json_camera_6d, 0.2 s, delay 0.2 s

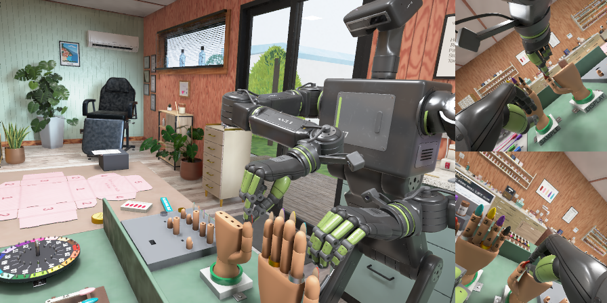R 42 118 548, -45 89 -6, -79 -42 -45, 0, tips 14 43 123, 16 53 125, 7 45 63, -10 43 56, -22 41 51. L 158 182 516, -67 74 -5, 67 64 38, 8, tips 15 -36 124, 21 -58 125, 4 -58 125, -12 -58 122, -28 -60 109. Camera 1218, 6 -98 -21
{"right": {"position": [0.042, 0.118, 0.548], "rotation": [0.428, 0.156, -0.890, -0.785, -0.423, -0.452], "gripper": 0.000, "thumb": [0.014, 0.043, 0.123], "index": [0.016, 0.053, 0.125], "middle": [0.007, 0.045, 0.063], "ring": [-0.010, 0.043, 0.056], "little": [-0.022, 0.041, 0.051]}, "left": {"position": [0.158, 0.182, 0.516], "rotation": [-0.311, -0.222, 0.924, 0.670, 0.638, 0.379], "gripper": 0.008, "thumb": [0.015, -0.036, 0.124], "index": [0.021, -0.058, 0.125], "middle": [0.004, -0.058, 0.125], "ring": [-0.012, -0.058, 0.122], "little": [-0.028, -0.060, 0.109]}}

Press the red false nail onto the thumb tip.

{"right": {"position": [0.042, 0.119, 0.548], "rotation": [0.427, 0.166, -0.889, -0.789, -0.410, -0.457], "gripper": 0.000, "thumb": [0.014, 0.042, 0.123], "index": [0.017, 0.054, 0.125], "middle": [0.007, 0.045, 0.063], "ring": [-0.011, 0.043, 0.056], "little": [-0.022, 0.041, 0.051]}, "left": {"position": [0.157, 0.183, 0.515], "rotation": [-0.312, -0.221, 0.924, 0.672, 0.636, 0.379], "gripper": 0.008, "thumb": [0.015, -0.035, 0.124], "index": [0.021, -0.059, 0.125], "middle": [0.004, -0.058, 0.126], "ring": [-0.012, -0.058, 0.122], "little": [-0.028, -0.060, 0.109]}}
